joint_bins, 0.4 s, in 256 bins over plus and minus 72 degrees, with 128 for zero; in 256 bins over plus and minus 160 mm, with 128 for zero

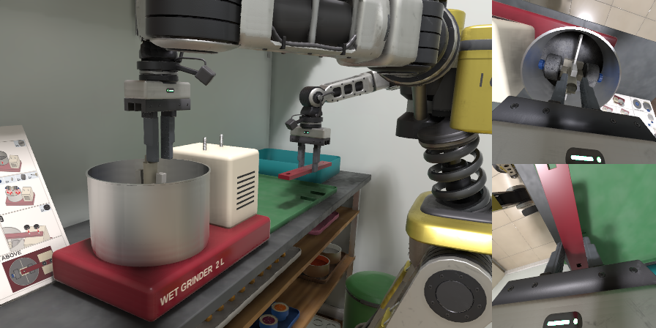R joints 81 68 -99 118 -102 76 -33, 367 -286 116, 1 0 -100, 99 -11 1, 35. L joints 91 66 -86 110 -89 94 -135, 409 302 233, 0 0 -100, -2 100 0, 25. Torso joints 426. Base. Camera -46 781 348, 50 -84 -20, -86 -51 3

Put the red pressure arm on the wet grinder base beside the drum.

141 108 141 137 144 148 165 1 131 128 132 127 131 133 167 57 128 128 128 128
